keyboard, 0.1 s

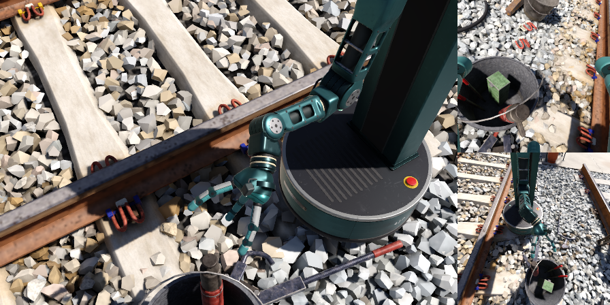R -55 899 428, -64 55 -54, -56 14 82, 148, tips 0 -84 152, 73 42 153, -73 42 152. Camera 1524, -4 82 57, 100 4 0

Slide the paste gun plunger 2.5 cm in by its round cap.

esc
